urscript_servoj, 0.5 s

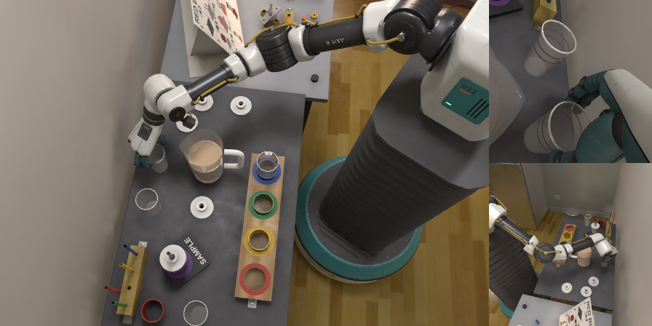R joints 16 50 63 64 -54 -28, 454 -603 92, 0 0 -100, 100 3 0, 53, tips 15 12 124, 24 80 125, 7 80 125, -10 40 61, -21 40 55. Torso joints 444. Base. Camera 682 -113 1275, -29 -21 -93, -59 80 0
servoj([0.2745, 0.8738, 1.0982, 1.1119, -0.9414, -0.4896])
rq_move(115)
set_thumb([0.015, 0.012, 0.124])
set_index([0.024, 0.080, 0.125])
set_middle([0.007, 0.080, 0.125])
set_ring([-0.010, 0.040, 0.061])
set_little([-0.021, 0.040, 0.055])
set_torso([0.444])
set_base([0.000, 0.000, 0.0000])

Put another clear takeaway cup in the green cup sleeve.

servoj([0.2453, 0.9119, 1.1658, 1.1231, -0.9589, -0.4329])
rq_move(154)
set_thumb([0.016, 0.017, 0.124])
set_index([0.024, 0.077, 0.125])
set_middle([0.007, 0.077, 0.125])
set_ring([-0.010, 0.042, 0.060])
set_little([-0.021, 0.041, 0.054])
